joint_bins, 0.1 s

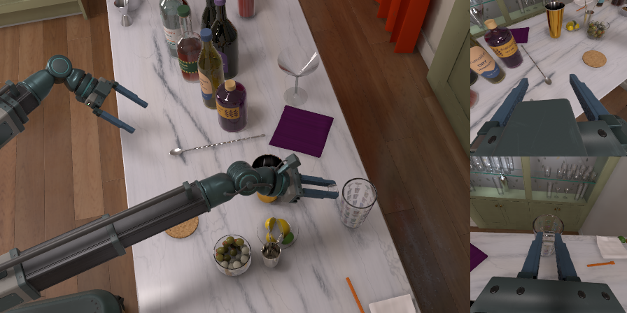R joints -14 174 180 -32 -32 -144, 994 2 185, 89 -7 -46, -7 -100 1, 22. L joints 41 3 26 54 -74 -79, 547 356 159, 72 -41 -56, -49 -87 0, 80. Torso joints 715. Camera 691 -594 1343, 7 54 -84, 98 -20 -5

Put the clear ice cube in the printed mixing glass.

128 132 131 128 127 128 53 128 128 128 128 128 128 255 128
